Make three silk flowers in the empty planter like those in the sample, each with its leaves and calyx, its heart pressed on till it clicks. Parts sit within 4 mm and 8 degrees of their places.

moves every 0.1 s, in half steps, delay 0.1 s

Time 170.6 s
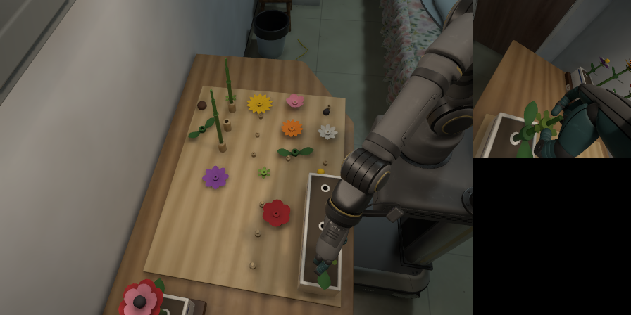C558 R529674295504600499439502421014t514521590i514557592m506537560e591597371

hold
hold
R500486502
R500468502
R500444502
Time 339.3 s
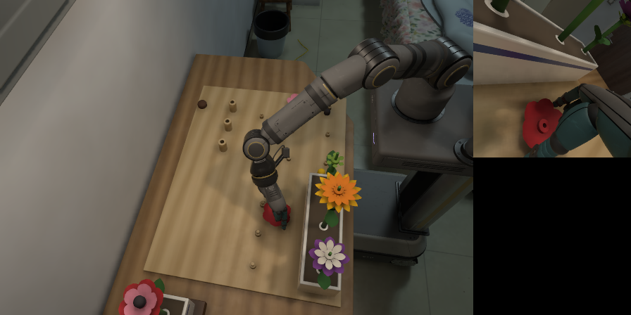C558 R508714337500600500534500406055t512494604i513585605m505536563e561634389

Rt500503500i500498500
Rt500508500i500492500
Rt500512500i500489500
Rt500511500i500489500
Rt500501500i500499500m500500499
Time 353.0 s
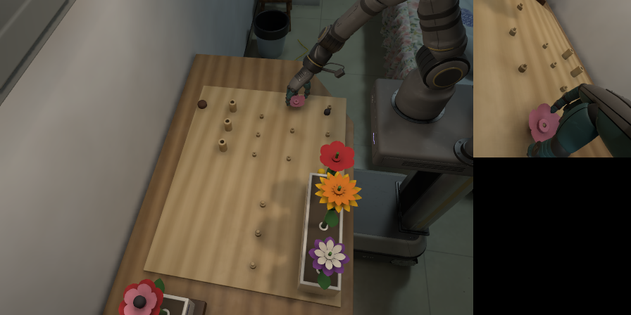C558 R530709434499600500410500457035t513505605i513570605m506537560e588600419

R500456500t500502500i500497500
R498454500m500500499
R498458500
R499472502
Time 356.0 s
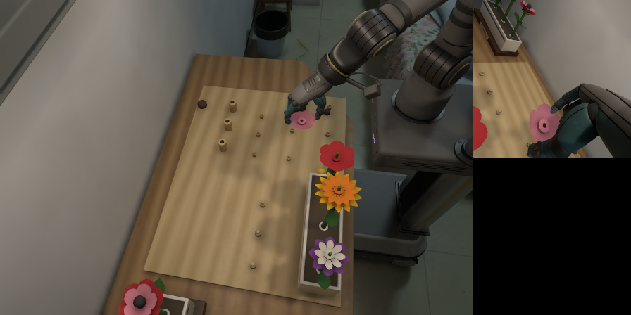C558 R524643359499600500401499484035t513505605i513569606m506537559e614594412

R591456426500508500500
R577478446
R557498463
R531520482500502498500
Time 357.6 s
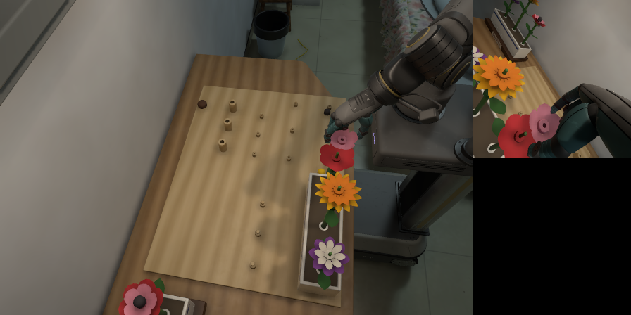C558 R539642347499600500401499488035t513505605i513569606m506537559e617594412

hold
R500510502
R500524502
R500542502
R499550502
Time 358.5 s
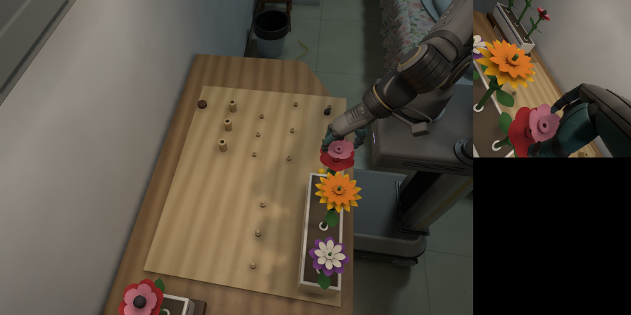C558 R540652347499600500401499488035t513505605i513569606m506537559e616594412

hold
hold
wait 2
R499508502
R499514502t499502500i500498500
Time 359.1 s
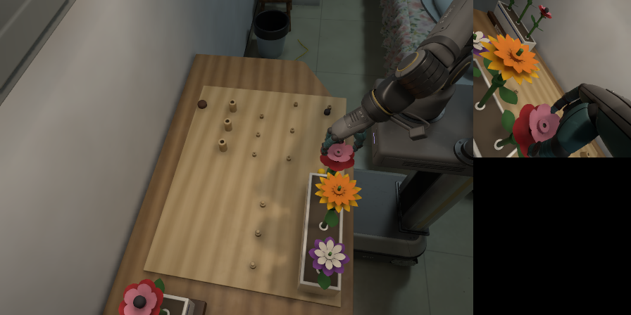C558 R540654347499600500401499488035t513505605i513569606m506537559e616594412

R499514502t500501500i500499500
R499508502t500499500i500501500
Rt500498500i500502500
Rt500498500i500502500
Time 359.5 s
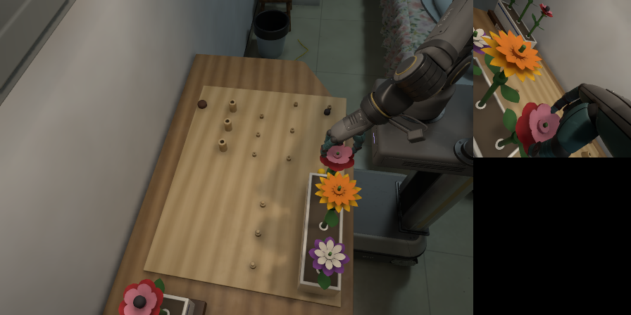C558 R540656347499600500401499488036t512504605i512570606m506537559e616594411

Rt500497500i500503500
Rt500498500i500505500m500500501
Rt501500500m500500502
Rm500500503
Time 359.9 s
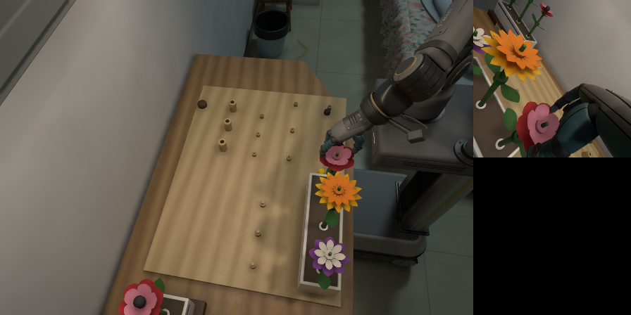C558 R540656347499600500401499488041t512502605i512574606m506537559e616594411

hold
hold
R499490502
R499480502
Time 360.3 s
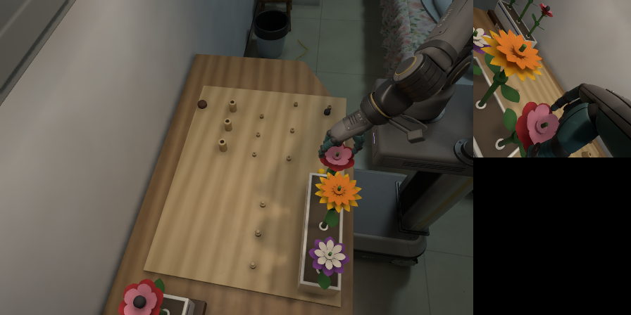C558 R540656347499600500401499488040t513503605i512576606m506537562e616594411

R499472502
R499472502
R499478502
hold
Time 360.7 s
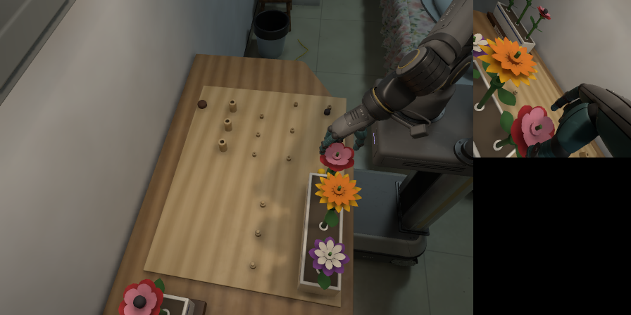C558 R540651347499600500401499488040t513503605i512576606m506537562e616594412

hold
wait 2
Rt500499500i501501500m500500501
Rt500496500i502504500m499501510
Rt500492500i504509500m498511529
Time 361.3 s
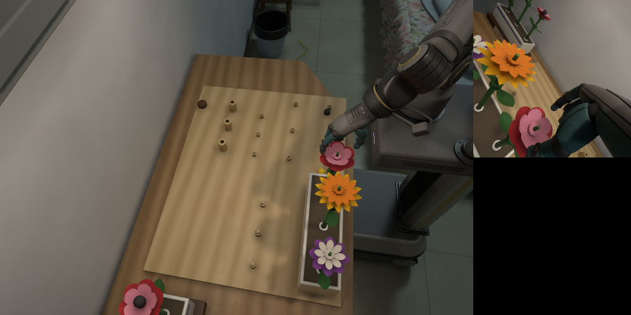C558 R540651347499600500401499488042t513502605i513577606m505536564e617594412

Rt500489499i505510499m499537540
Rt500490499i506509499m501549532
Ri504505499m502541515
Rm502524502
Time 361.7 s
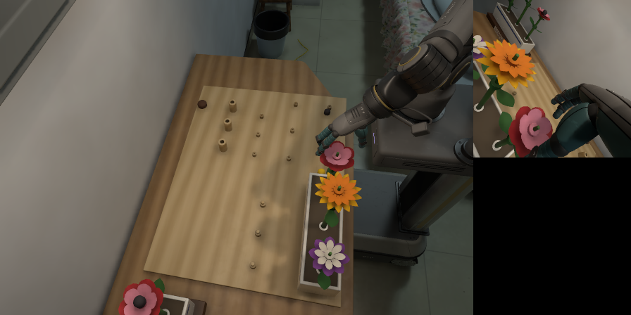C558 R540651347499600500401499488081t513490603i520589604m505580606e617594412

hold
Rm500504499
R499492504t500510501i500495501m500494499
R498478509t500515501i500489501m500488500
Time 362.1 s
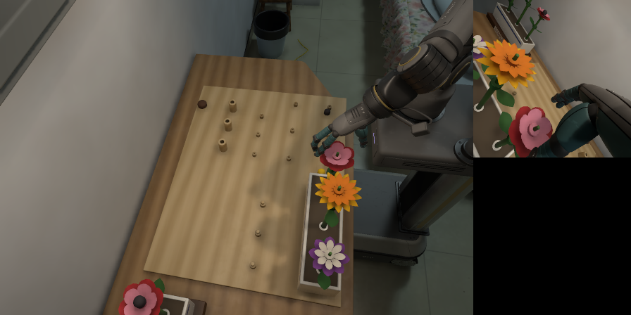C558 R540651347499600500401499488079t513495604i520586605m506586605e617594412

R499454523500502500500t500515501i500487501m500488500
R500430543t500512500i500489500m500488500e522502530
R504430565500504500500t500513500i500489500m500488500e531502542
R505452577t500506500i500489500m500488500
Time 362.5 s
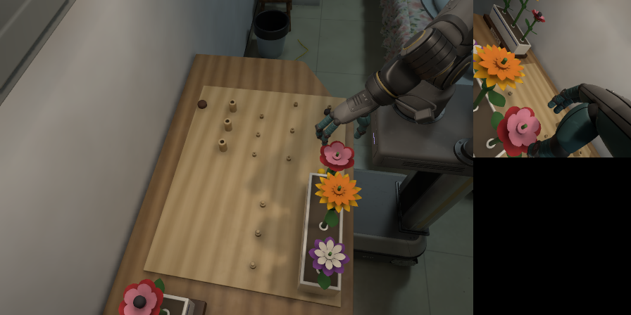C558 R540642352499600500401499489051t513509605i520573606m506572605e620594416

R505502577500504500500t500506500i500490500m500493500
R502558565500504500500t500504500i500495500m500495500
R500604551500506500500i500497500m500496500
R499632537t500501500i500498500m500498500
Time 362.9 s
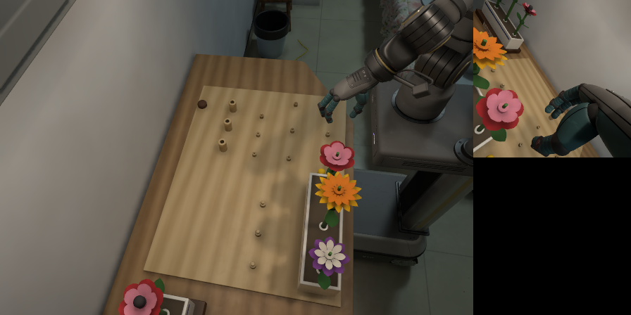C558 R541650364498600500400498492035t513515605i520563606m506563605e625595421

R500644525501506498500t500501500i500497500m500498500
R500648518501506498500i500498500
R501648512i500500499
R500648510500504500500i500501500
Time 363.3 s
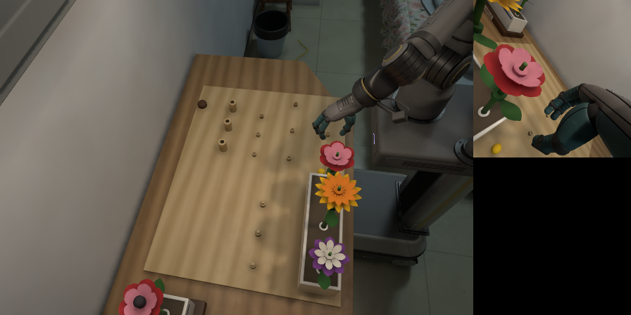C558 R541672367499600501400499495033t513516605i520561605m506562605e623594417

R500644506500504500500i500501500
R499638504498504500500
R500616502498504499500
R502588501
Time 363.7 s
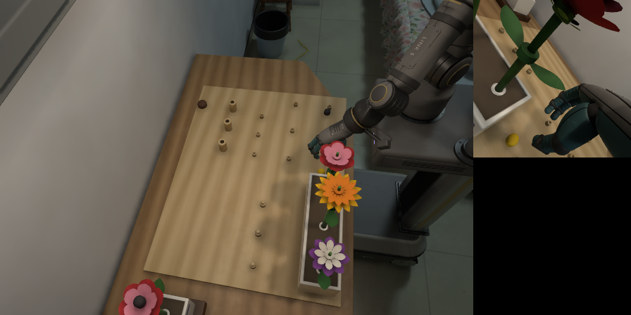C558 R541697368500600501400500497034t513516605i520562605m506562605e610594409

R502554501
R500526500
R498508500
hold
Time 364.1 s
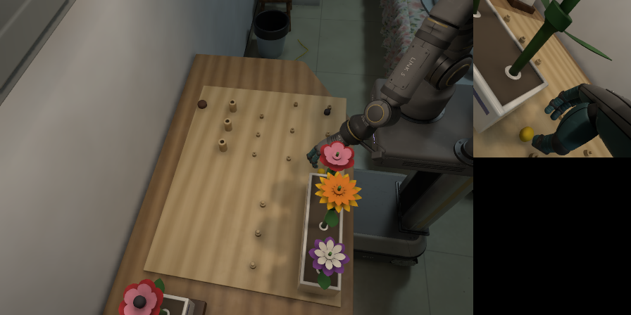C558 R541702368500600500400500498034t513516605i520562605m506562605e605595406

hold
hold
R499514502
R499530504
R499550504
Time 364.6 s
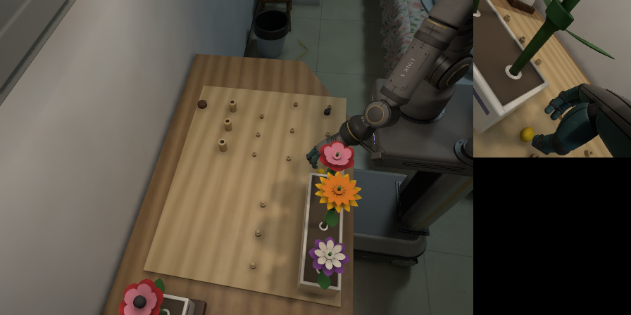C558 R541704368500600500400500498034t513516605i520562605m506562605e603595405

R499560504
R500556502
R500544502e467518473
R500524500
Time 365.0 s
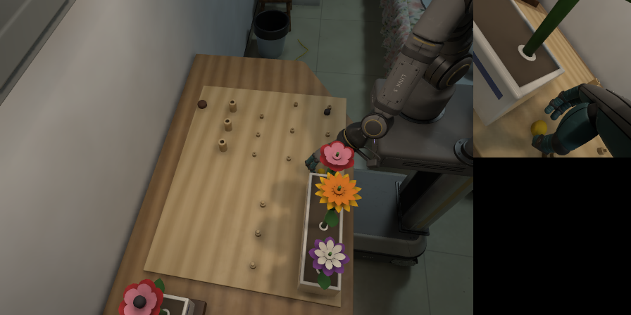C558 R541714368500600500400500498034t513516605i520562605m506562605e595599400

hold
R500502502
hold
hold
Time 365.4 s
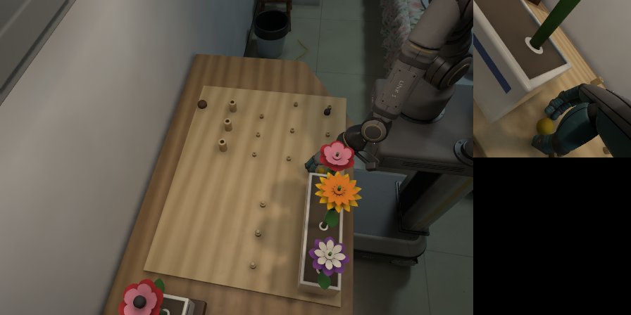C558 R542715368500600500400500498034t513516605i520562605m506562605e594599399

Rt500503500i500497500m500497500
Rt500505500i500495500m500495500
Rt500505500i500495500m500495500
Rt500505500i500495500m500495500
Rt500505500i500495500m500495500
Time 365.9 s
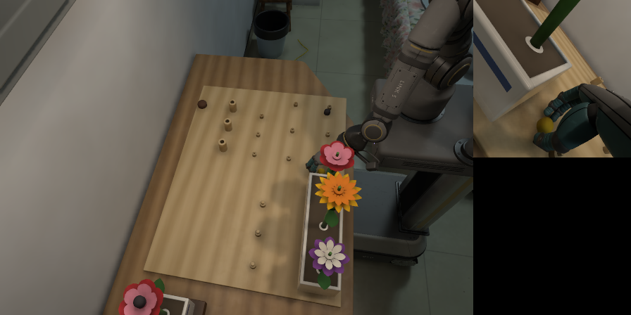C558 R542715368500600500400500498023t513521605i520557605m506557605e594599399

Rt499505500i500495500m500495500
Rt499505500i500494500m500495500
Rt499500500i500494500m500499500
Rt500502499i500497499m500498499
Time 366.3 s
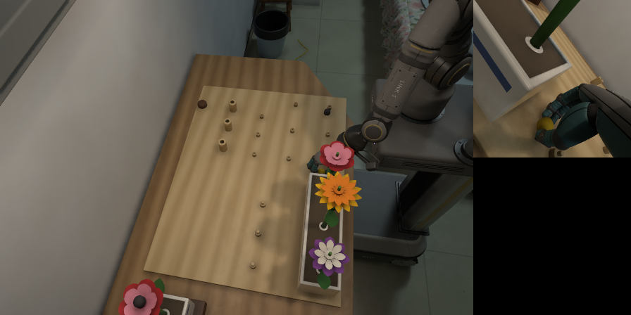C558 R542714368500600500400500498017t512523605i520551606m506553606e594599399

Rt501507498m500497499
R498498500t501509498
R498490500
R499480502t501506499
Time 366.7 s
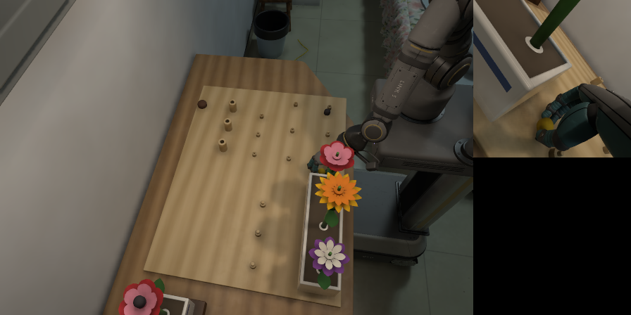C558 R541714368500600500400500498015t513525605i521552605m506553606e594599399

R499466502i499497499m499496498
R500456502
R499454502
R499458502
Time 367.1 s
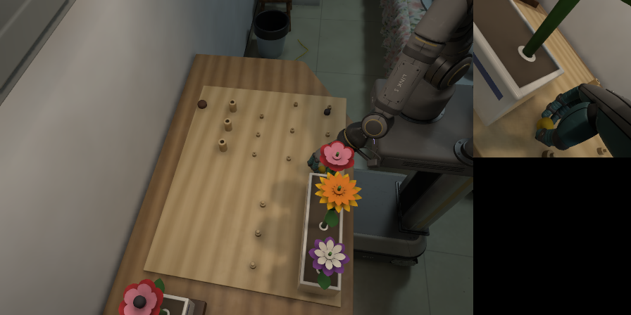C558 R541708368499600500400499498015t513524605i520551605m505552605e600597402

R499472502
hold
hold
hold
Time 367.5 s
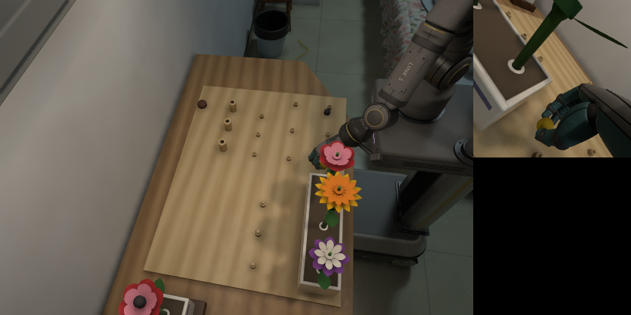C558 R541704368500600500400500498015t513524605i520551605m505552605e603596404

hold
R500484502t499506498m500497499
R500466502
R503430503
R507402504
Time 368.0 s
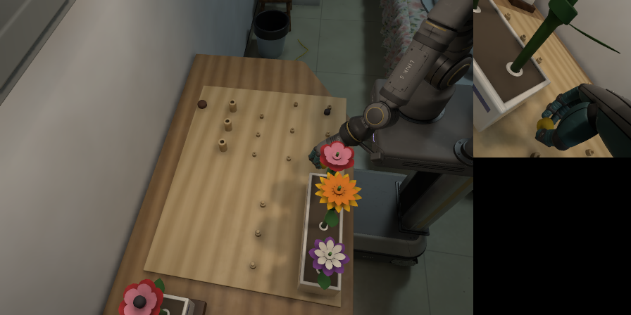C558 R542700368500600500400500498015t513524604i520551605m505553605e607595407

R514376507500498502500
R522364507
R532358504t500507499
R539360501501498498500t500508499m500496499e574514572
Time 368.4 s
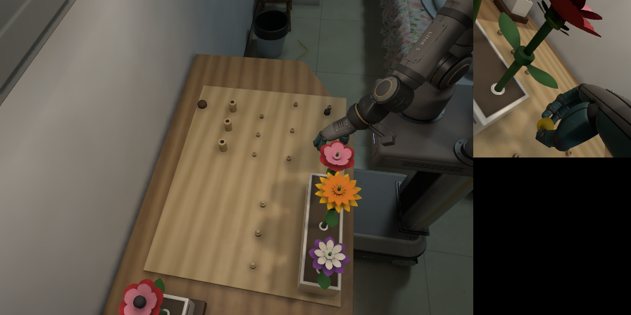C558 R545678369498600500400498497015t512524604i520551605m505553605e624594417

R544362493t500508498e554516567
R546364485501498498500
R544368469
R538374447502498500500m500495498
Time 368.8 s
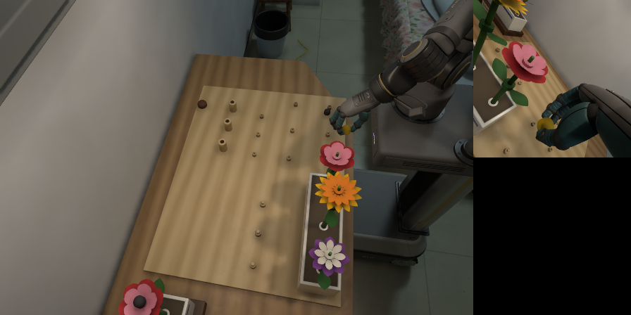C558 R552655366499600500400499496015t512525604i520551605m505553606e632597426

R524390422
R510406399502498500500
R491428381
R476446370500498500500
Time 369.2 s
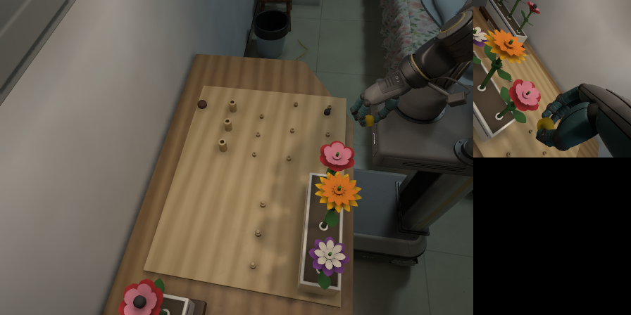C558 R555640354499600502400499495015t512525604i520551605m505553606e625595420

R461466368
R452480366498498500500
R444494368498498500500
R440504368
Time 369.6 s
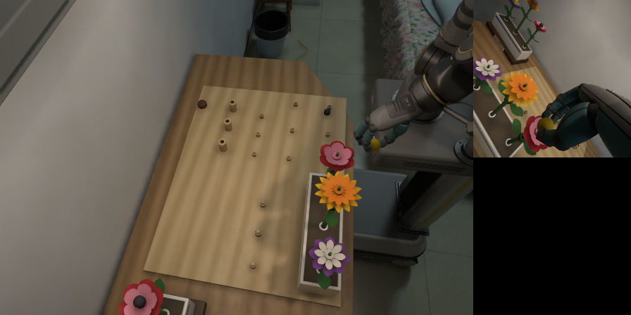C558 R548634329499600502400499494015t512525604i520551605m505553606e608595402

R437516369498498500500
R436528374
R435546380499498502500
R438564392
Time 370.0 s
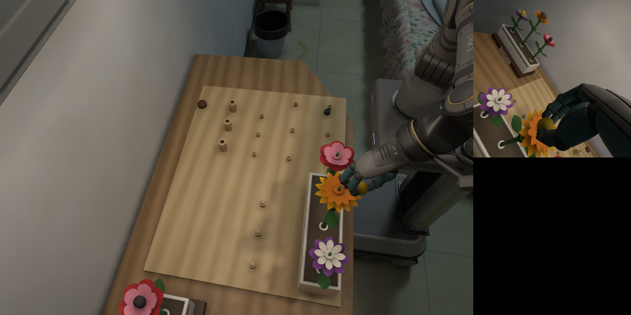C558 R538637310500600502400500494015t512525604i520551605m505553606e593607382

R451582417
R463592443499498502500
R480582470
R491562488t500506499
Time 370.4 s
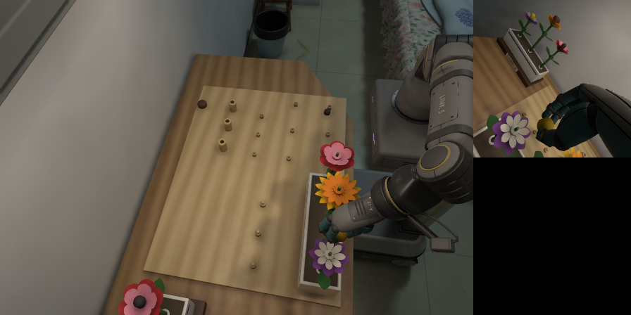C558 R530652295499600502400499493015t512525604i520551605m505553606e588619370

R498534499t500505499m500496498
R499514502
R499502502500500500500i500498500
hold
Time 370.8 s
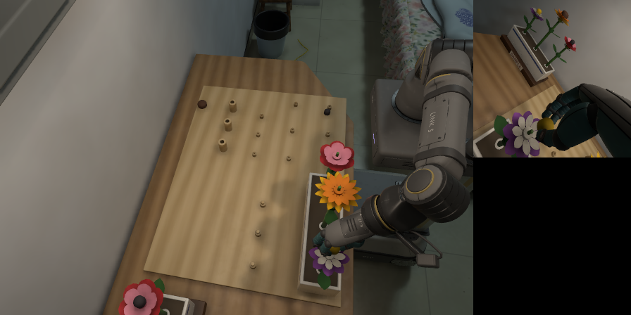C558 R530657295498600502400499493015t512524605i520551605m505553605e588619371

hold
hold
R501512504499500502500
R500524502
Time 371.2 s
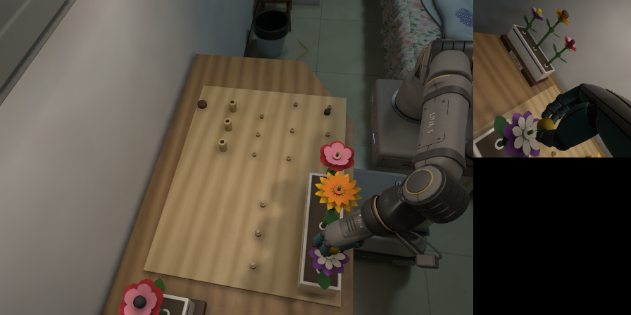C558 R530657295498600502400498493015t512524605i520551606m505553605e588619370

R500532502
R500532502498500500500
R500528502
R499524504
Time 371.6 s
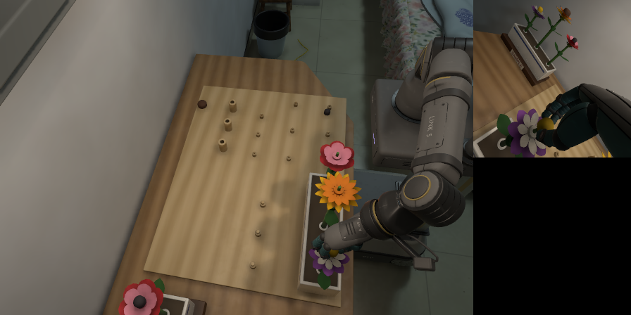C558 R530662295497600501400497493015t512524605i520551606m505553605e588618371

R499514502
R499508502
Rt501507498i499498499
hold
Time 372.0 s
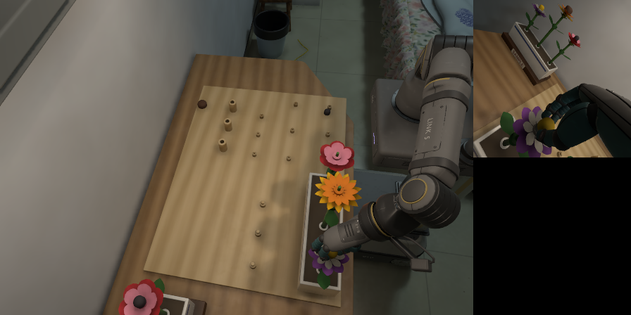C558 R530664295497600501400497493015t512524605i520551605m505552605e588617372

Rt501508498i499497499
hold
R499496502
R499484502
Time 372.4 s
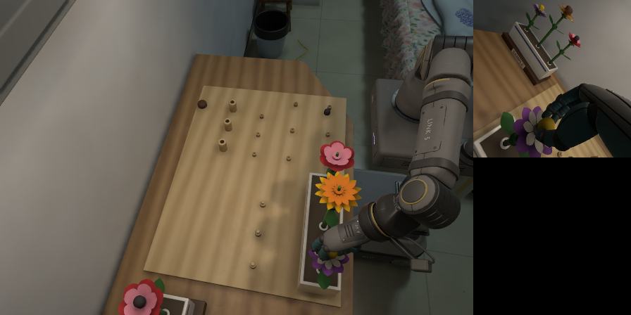C558 R530664295497600501400497493014t513524604i520551605m505552605e588618371

R499470502
R499458502t501507499i500498499
R499460504t501506499m500497499
hold
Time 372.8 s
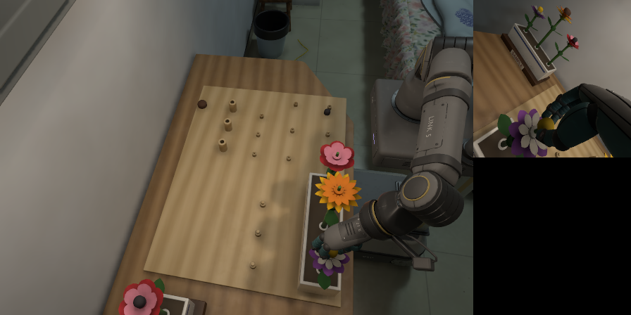C558 R530658295497600501400497493015t513524605i520551605m505553605e588618371

Rt500506499
R499496502
hold
hold
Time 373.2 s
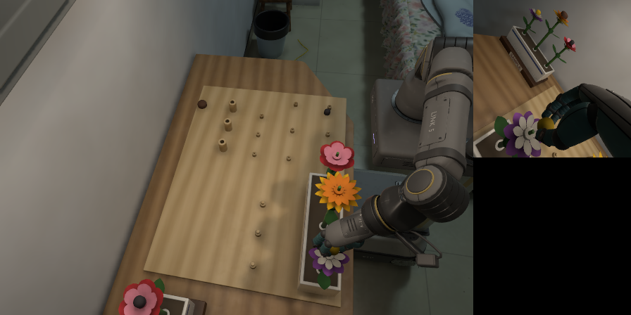C558 R530657295497600501400497493015t513524605i520551605m505553605e588618371

R500506502504500501500
R500512502506500500500
R500522502509498502500
R499526502508498500500
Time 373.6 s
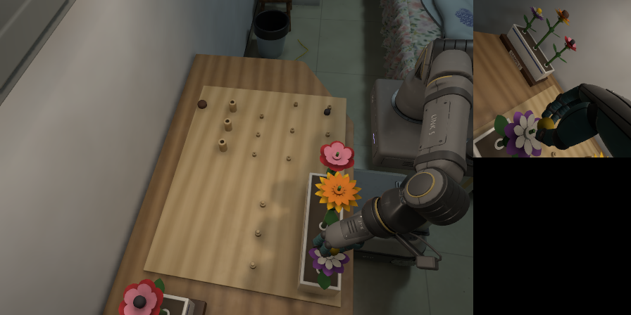C558 R530659295497600505400497492015t513524605i520551605m505553605e588619370

R499526502
R499524502
R499522502
R499520502
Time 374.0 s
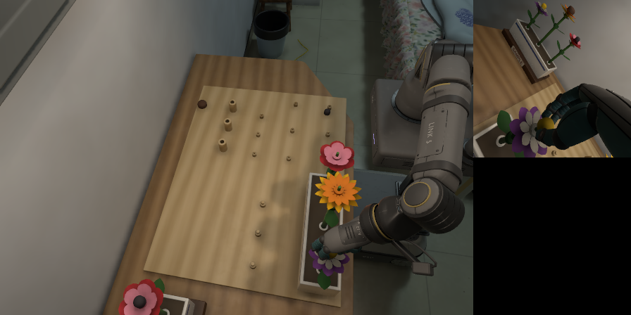C558 R530663295497600506400498492015t513524605i520551605m505553605e588620369

hold
hold
R500500502
hold
hold
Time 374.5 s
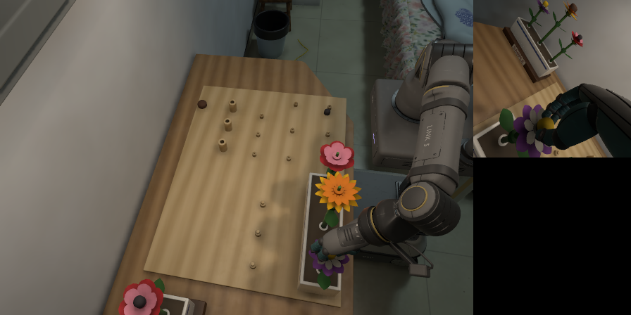C558 R530665295497600506400498492015t513524605i520551605m505553605e588620369

hold
R499500502
R499502502t499505499i499498500m500498500
Rt500502500i500499500m500499500
Rt500499500i500501500m500501500
Rt500498500
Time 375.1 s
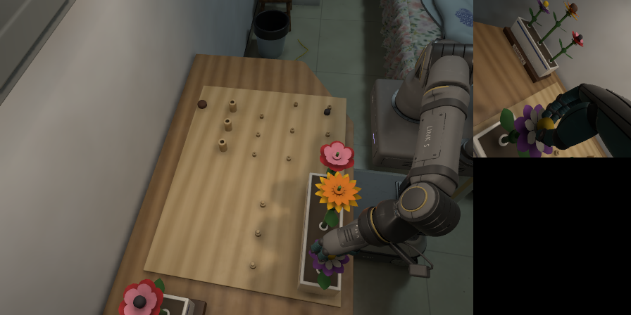C558 R530665295497600506400498492017t513523605i520552605m506554606e588620369

Rt500498500i500502500m500502500
Rt500498500i500503500m500503500
Rt500496500i500506500m500505500
hold
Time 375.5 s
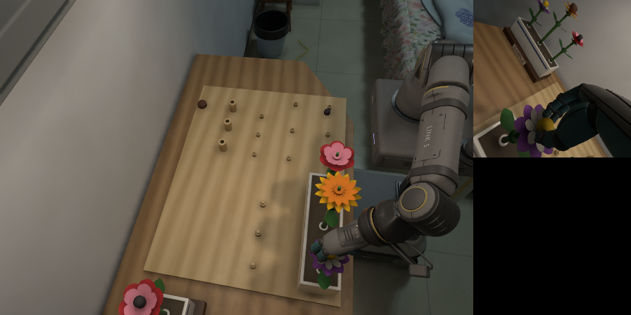C558 R530665295497600506400498492024t513520605i520556605m506558605e588620369

hold
Rt500500499i500502500
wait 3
R499490504496500499500
R500482506493500498500
